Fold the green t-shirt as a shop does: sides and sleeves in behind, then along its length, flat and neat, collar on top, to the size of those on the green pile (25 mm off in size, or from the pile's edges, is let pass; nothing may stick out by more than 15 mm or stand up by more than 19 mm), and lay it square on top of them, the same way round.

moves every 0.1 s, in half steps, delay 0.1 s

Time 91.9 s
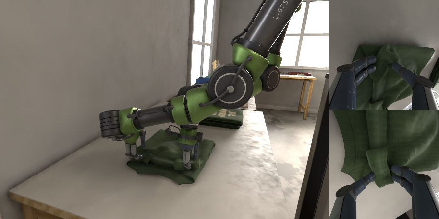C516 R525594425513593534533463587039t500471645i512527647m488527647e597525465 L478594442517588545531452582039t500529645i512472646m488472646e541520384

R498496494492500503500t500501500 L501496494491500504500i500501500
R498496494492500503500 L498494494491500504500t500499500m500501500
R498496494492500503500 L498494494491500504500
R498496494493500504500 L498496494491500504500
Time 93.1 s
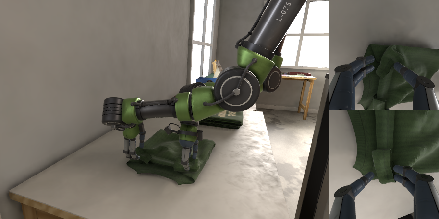C516 R523593422509597523534475591043t500470645i512529646m488530647e599526467 L476592439511595530534468589043t500531645i512471646m488471647e545521384

hold
hold
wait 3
R504500502
hold
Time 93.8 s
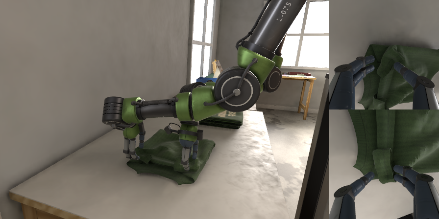C516 R523593421508597523534476591043t500470645i512529646m488530647e599526467 L476592439511595529534469589043t500531645i512471646m488471647e545521384

hold
R501498502
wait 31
R504496502498500501500t500494500i500506500m500506500 L503496505498500501500t500506500i500494500m500494500
R504492502494500502500t500485500i500515500m500514500 L505494508494500502500t500514500i500485500m500485500
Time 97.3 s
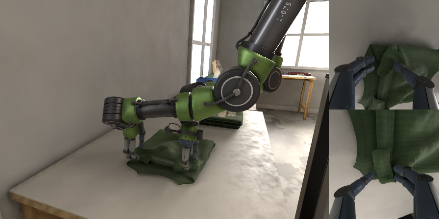C516 R523593422508597523534476591043t500470645i512529646m488530647e600526467 L476592439511595529534469589043t500531645i512471646m488471647e545521384

R503488505491500504500t500485500i500516500m500515500 L508490512489500505500t500515500i500485500m500484500
R504484507489500505500t500489500 L510486515485500507500i500489500
R505486508486500504500 L512486518483500506500
R505488508484500505500i500502500 L514488517481500508500
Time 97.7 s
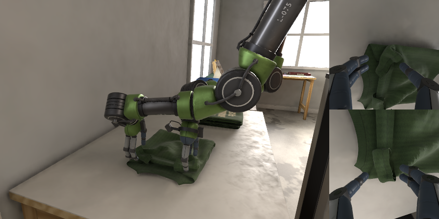C516 R523591422507598518534481592071t500455645i512544647m488543647e602526469 L477591440509597524534474590071t500545645i512457647m488456647e546522385

R504490507483500506500 L514492517481500508500
R505492508483500506500m500501500 L513494516481500508500
R505496508483500506500 L511496517481500508500
R505500508483500506500 L511498517479500509500
